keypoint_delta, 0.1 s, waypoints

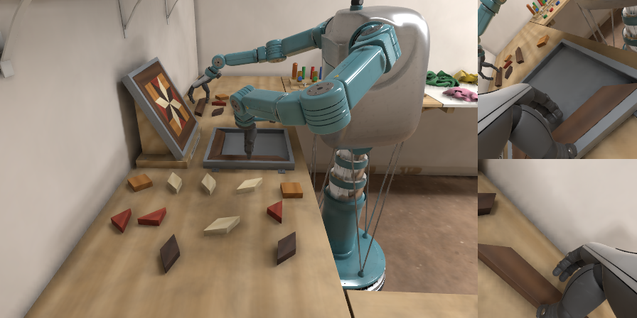R -201 480 1554, 0 100 0, -100 0 0, 52, tips 15 13 124, 21 80 125, 4 81 125. L 34 468 940, -2 99 -10, -5 -11 -99, 46, tips 15 -17 124, 21 -77 125, 4 -77 125. Base. Camera 519, 0 47 88, 100 0 0

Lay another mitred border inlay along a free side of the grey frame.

R502510500495500500505500500t500500500i500500500m500500500 L494480493507501498497499510t500503500i500498500m500497500 B499500500
